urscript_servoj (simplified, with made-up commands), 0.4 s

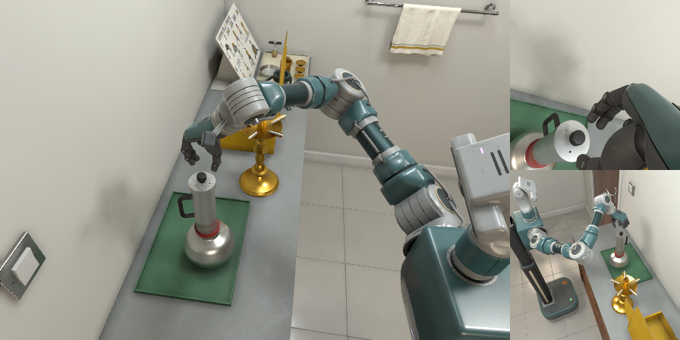R joints 122 56 -94 101 -103 95 -115, 555 -259 403, -1 -1 -100, 91 -42 -1, 40, tips 15 19 125, 24 74 125, 6 74 125, -10 40 66, -21 39 60. Torso joints 705. Base. Camera 410 342 992, 3 -71 -71, -100 -7 3
servoj([2.1237, 0.9748, -1.6380, 1.7636, -1.7982, 1.6640, -1.9996])
rq_move(149)
set_thumb([0.015, 0.019, 0.125])
set_index([0.024, 0.074, 0.125])
set_middle([0.006, 0.074, 0.125])
set_ring([-0.010, 0.040, 0.066])
set_little([-0.021, 0.039, 0.060])
set_torso([0.705])
set_base([0.000, 0.000, 0.0000])

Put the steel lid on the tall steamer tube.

servoj([2.2100, 0.9909, -1.6244, 1.8860, -1.7175, 1.7558, -1.9116])
set_thumb([0.015, 0.018, 0.125])
set_little([-0.021, 0.039, 0.059])
